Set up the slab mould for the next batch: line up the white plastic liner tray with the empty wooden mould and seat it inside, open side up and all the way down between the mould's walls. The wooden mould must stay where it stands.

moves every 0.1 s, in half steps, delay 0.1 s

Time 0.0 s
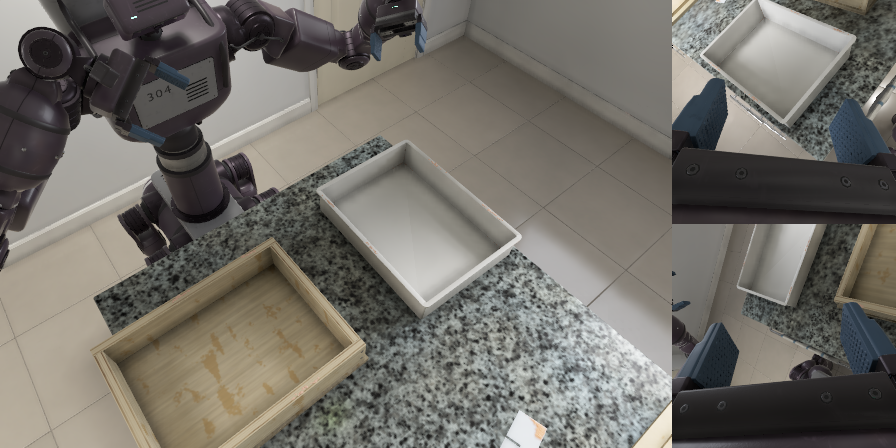C554 R435627398583556496468542415094e354657348 L535658484493543410412540526094e511710566

hold
R503508497 L501508498
R505526494502500501500e496514489 L504526495502500501500e498510512
R506546492503500503500e501526477 L505546494503500503500e499524517
R508558491503500503500e507536472 L505556494503500503500e500538513
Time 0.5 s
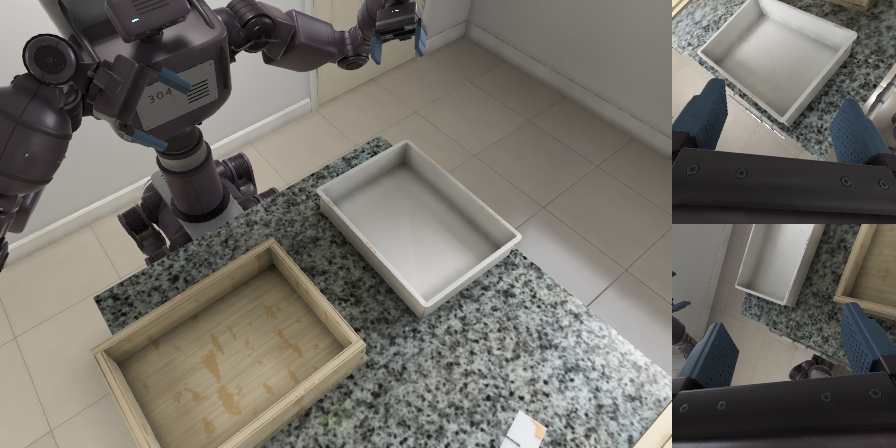C554 R435631397582557497467542416094e354658348 L535662484492544410412539526094e511711568

R505554494e510536472 L502554494e495544506
R497542503e513528475 L497542500e499542502
R495534506e516520474 L496534505e500540500
R495526506498500499500e520510475 L497526503498500499500e504538498
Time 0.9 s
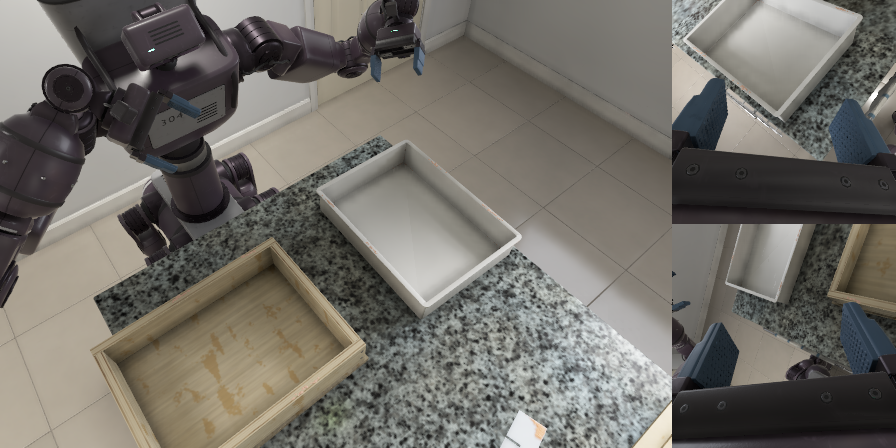C554 R436642396582557497467543416094e356666342 L536673483492544411412538527094e510720569

R492510509497500497500e519496480 L496512505497500497500e508528496
R492494509e508488491 L493496505
R495492506 L496494505
hold
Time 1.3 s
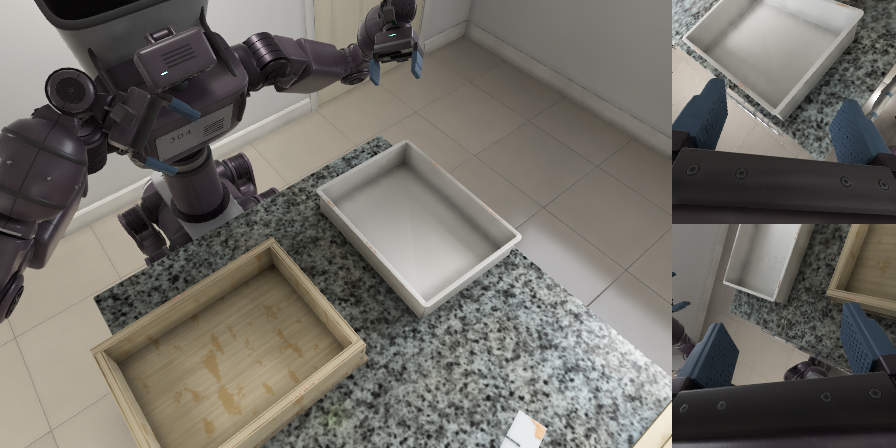C554 R435643398583556496468542415094e359666338 L535674484493543410412540526094e512725569

hold
R507508495
R521510497499502502500 L505508494499496502500
R542516493497504503500 L509514486500492503500
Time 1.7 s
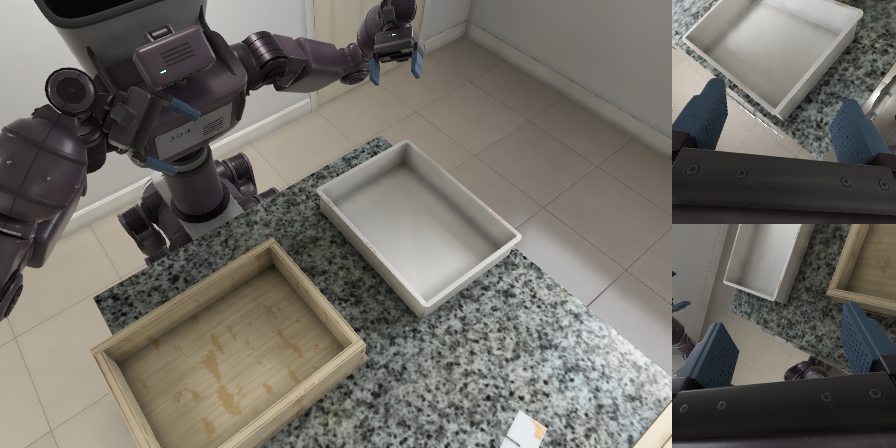C554 R435644398583556496468542415094e359666338 L535675484493543410412540526094e511725569

R567528488498506506500 L515526479503488505500
R582536485496508507496 L517530473503484505496
R591540484494510508500 L519530471502480507500
R596542484494512508491 L521530471504480508491
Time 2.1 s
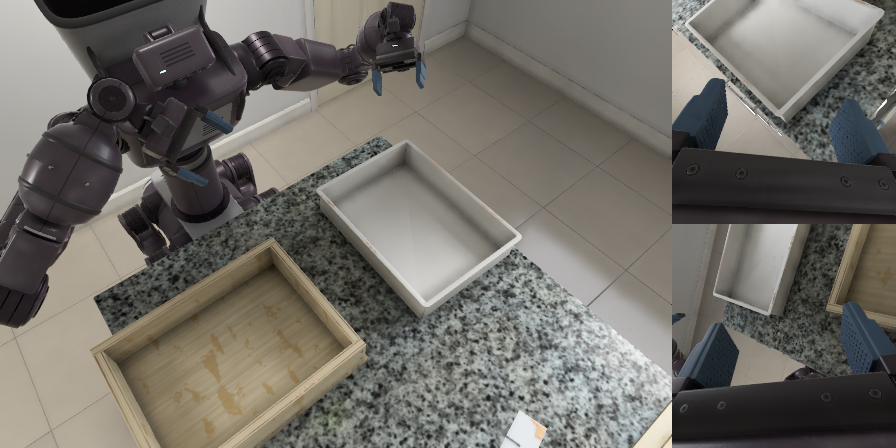C554 R450650395580560491461538416094e369667338 L538680479501544410408536517094e510726569

R599544481495512509500 L521530471505480509500
R599544481495512509487 L519528471505480509494
R596546481494512511500 L517526473505478509500
R596546481494512511493 L519524474505478509493
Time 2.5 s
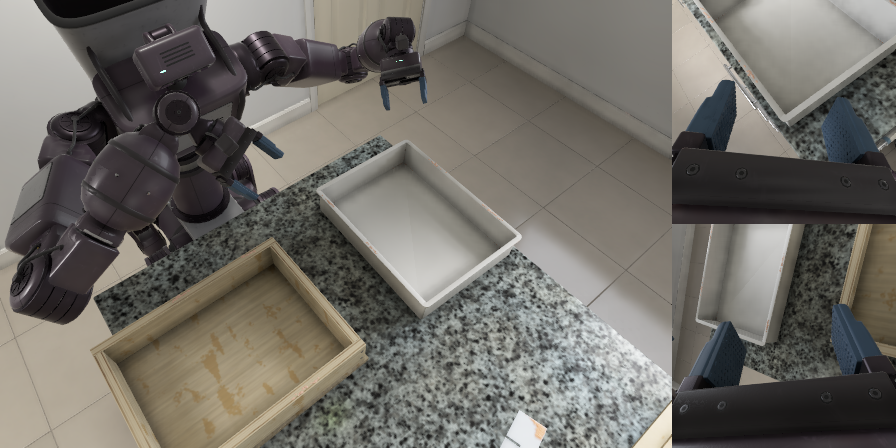C554 R471659391574565482452532419079e386669340 L542686473511547413404529504079e511725569

R598548479492512509500 L519522474507478511500
R596550478492514509492 L518522476505476512492
R594550477494514511500 L516520477507476514500
R593550478494514511493 L516518477508476512493
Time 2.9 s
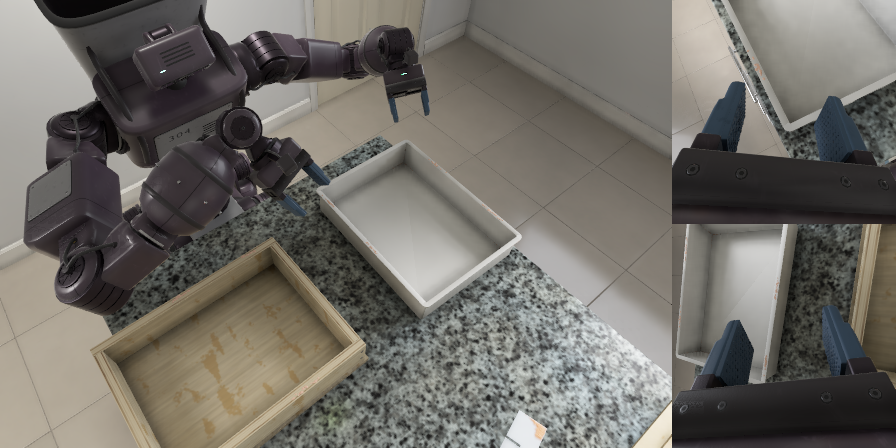C554 R495671386565570470441523423064e404672347 L547691467522553418403520486064e514721569

R592554477494514511500 L516518477510474513500
R590556476494514511494 L515518479510474516494
R587558473493516512500 L514516480510472516500
R583560472493516512500 L512514482510470516500
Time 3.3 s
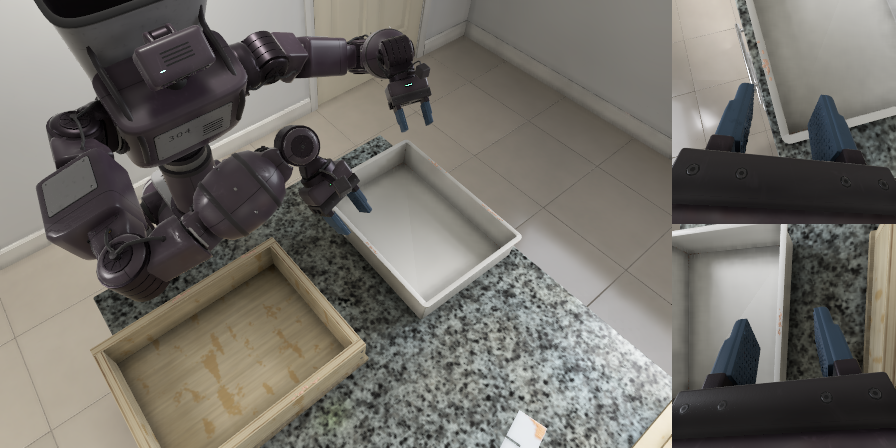C554 R512681382557573462432515428051e415673353 L550695463530561426405512471051e519716567

R574562470493516512500 L513516485512470517500e531468479
R563562471491516511500 L513518485512470517500
R549554476492514509500 L510518488510472516500
R535546480495512509500 L508518491510476513500
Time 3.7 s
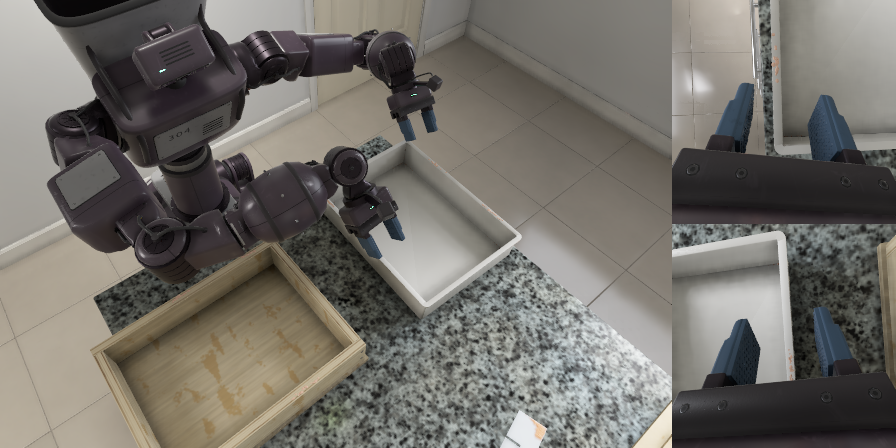C554 R527695376545575451423504436051e427675363 L552698459537570439413503451051e526709563

R520536483498508506500 L505516494507482511500
R510526488497504503500 L504512495505488507500
R505514494
L501502498500498500500
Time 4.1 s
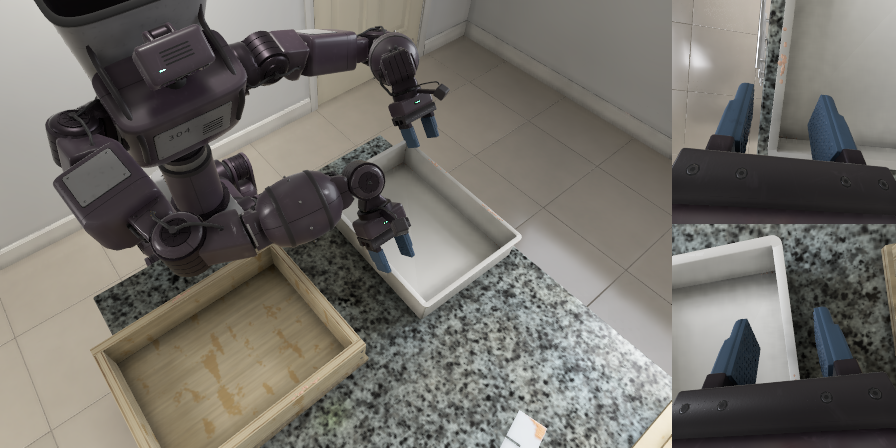C554 R531702372539576448420500440051e432677368 L554701458539575447419500441051e529704561

hold
hold
R506510487500500500475 L508514491500500500475
R513520475 L518528481
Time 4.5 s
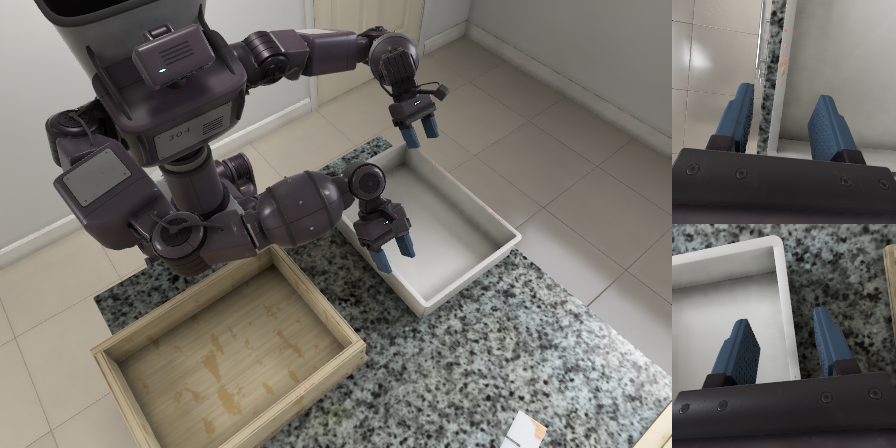C554 R531702372539576448420500440051e432678368 L554702457539575447420500440051e529704560

R519530471 L520534475
R519532474 L519532477
R512526482 L512526482
R507518488 L507518488
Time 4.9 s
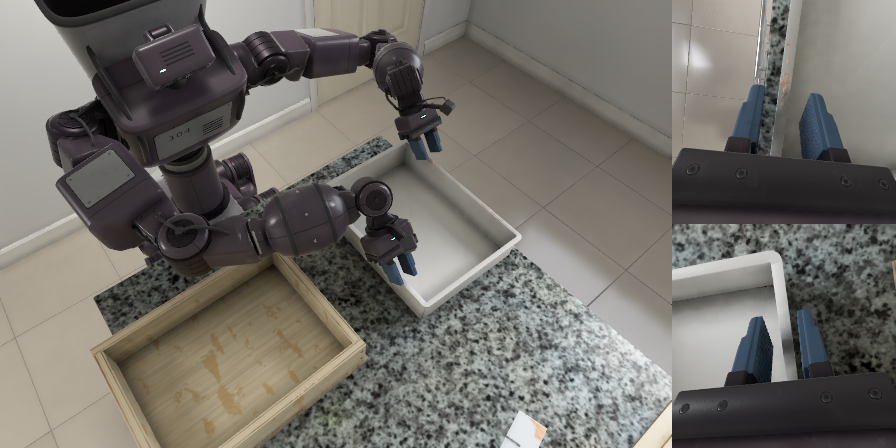C554 R535708367539576448420500440026e433680369 L558708453539575447420500440028e531705558

R505508494 L505508494
R501502498
hold
R500500500500500500474 L499502502500500500474
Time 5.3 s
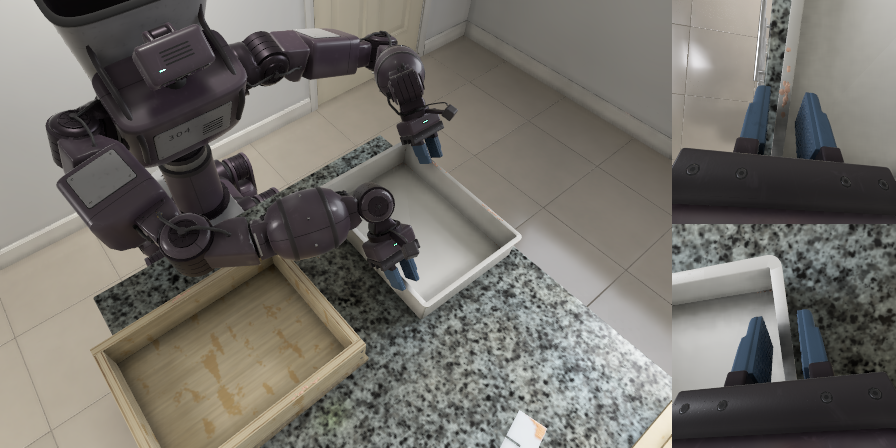C554 R535710366539576448420500440026e434681370 L559710452539575447420500440026e531705557

L500502500
hold
hold
hold
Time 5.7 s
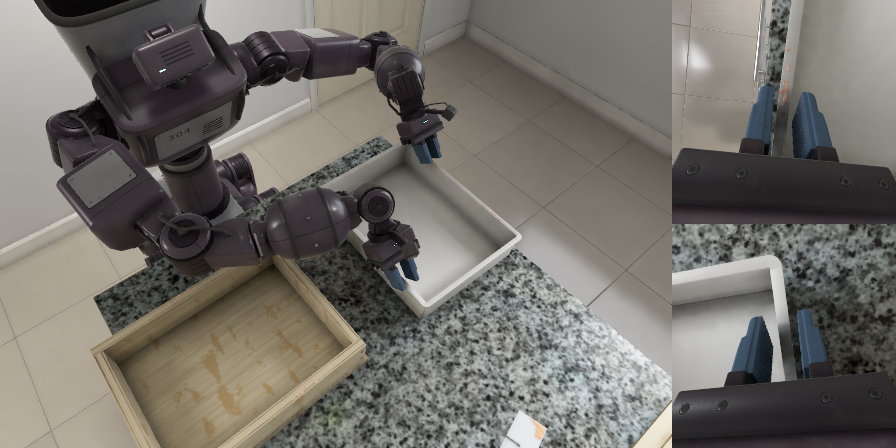C554 R535710365539576448420500440019e434681370 L559710452539575447420500440014e531705557

hold
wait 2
R498486499 L498484499
R495468496500500500500 L497468497
R489446491 L489446491
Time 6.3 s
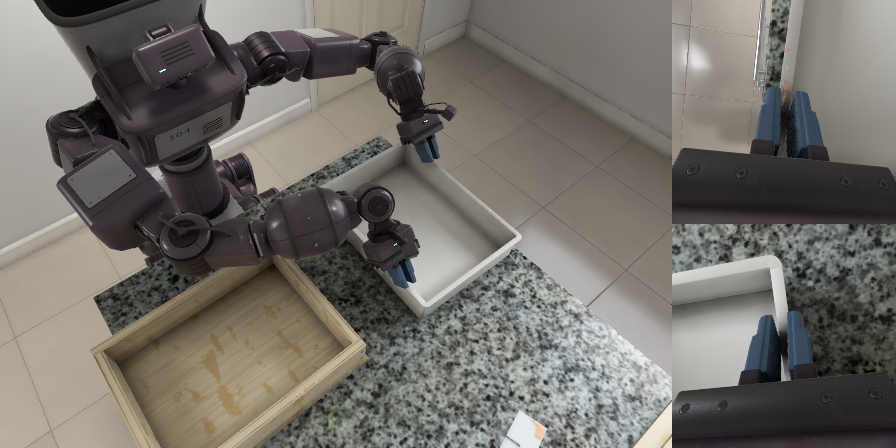C554 R535709365539576448420500440010e434681370 L559710451539576447420500440011e531705557

R479434485 L477434484500500500500
R463426469 L463426469
R448426457500502500500 L449428455500502500500
R433436449500504500500 L445438447500506500500
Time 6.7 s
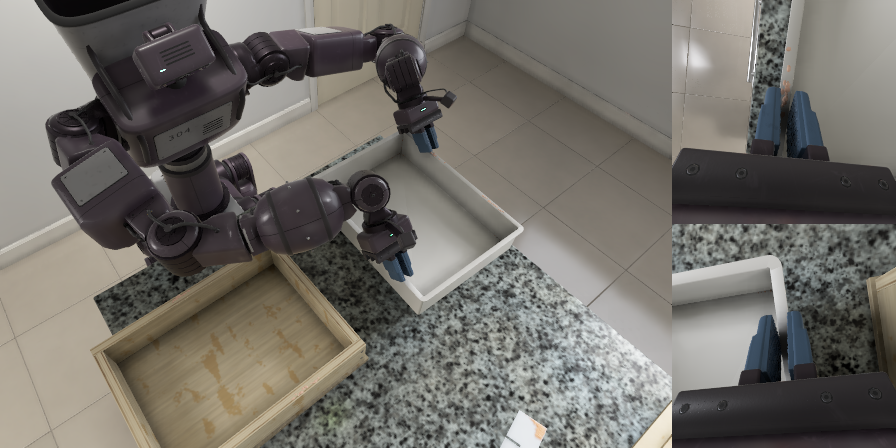C554 R531696362539576448420500440010e430674365 L554697448539576448420500440011e537696552

R424448450500508500500 L448448444498510499500
R412464453500516500500 L456462440498518499500
R405472455500522500500 L463470435498524499500e524482437
R397480459500526500500 L471478432498528499500
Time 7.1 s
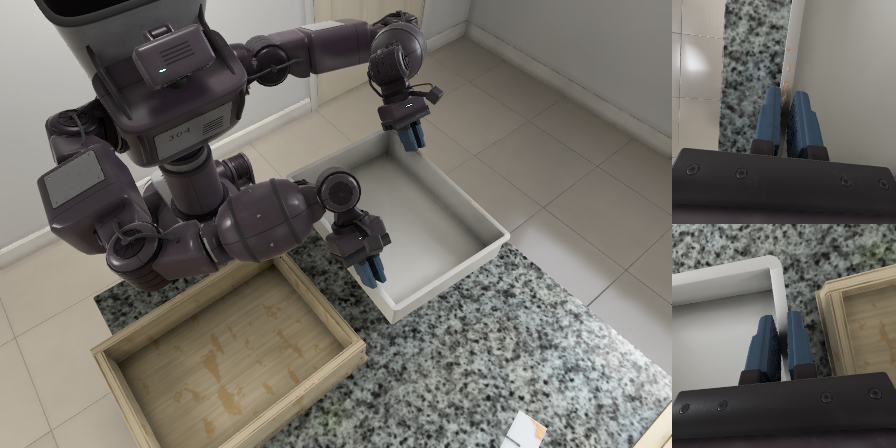C554 R515685351536575445416500446010e417669355 L544685436536576445416500445011e543681541

R393486463500530500500 L476486428497532500500
R389490471499534502500e427482466 L480492424497536500500
R389494478499536502500e423454470 L483494421497538500500
R392496483497538500500e424436479 L485496418496538499500
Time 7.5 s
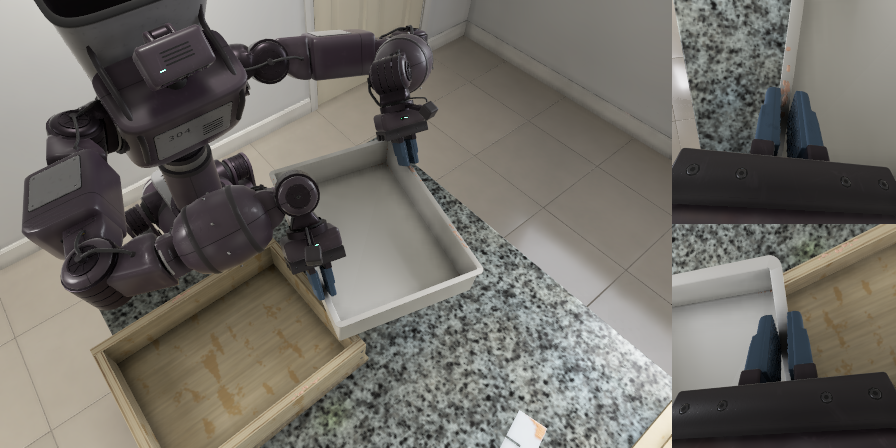C554 R492681344523575438406500465010e402668346 L539682420523575439406500465011e548684525

R395498489497538500500e428430487 L484498416496538499500
R399498494499538502500e434426495 L484498416497540500500
R402498499499538502500e442428501 L482498415497540500500
R407498503499540502500e448434506 L480498411497540500500
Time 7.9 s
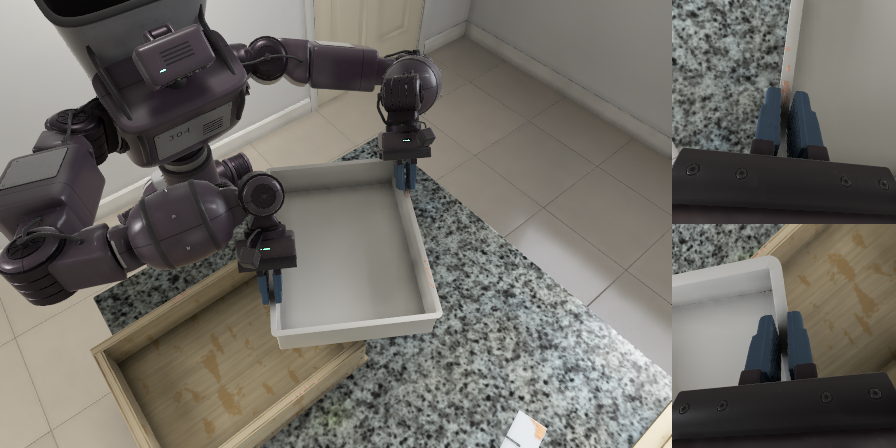C554 R470681342506575434400501492010e387653343 L535682402506575434400500492011e549690507

R411500507499540502500e454442509 L479498410497540500500
R414498509497538500500e457446511 L474498409496538499500
R419500510497538500500e460448514 L470500408496538499500
R422498513499538502500e466450516 L467498405497538500500
